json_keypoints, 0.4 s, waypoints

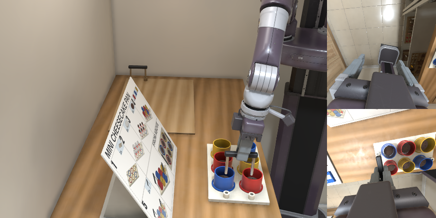R 579 -215 1010, 2 -12 -99, -97 -25 1, 13. L 442 213 1093, 0 0 -100, 0 -100 0, 94. Base. Camera 1437 -149 1594, -84 -28 -47, -32 95 0
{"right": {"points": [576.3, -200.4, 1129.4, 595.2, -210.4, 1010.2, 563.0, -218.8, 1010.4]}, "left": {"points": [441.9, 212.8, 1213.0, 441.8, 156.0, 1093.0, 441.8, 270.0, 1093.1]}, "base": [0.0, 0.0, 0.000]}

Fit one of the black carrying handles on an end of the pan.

{"right": {"points": [589.2, -188.6, 1085.0, 607.0, -199.2, 966.0, 579.3, -206.1, 965.9]}, "left": {"points": [441.9, 212.6, 1213.0, 441.7, 155.6, 1093.0, 441.8, 269.6, 1093.1]}, "base": [-0.1, 0.1, 0.000]}
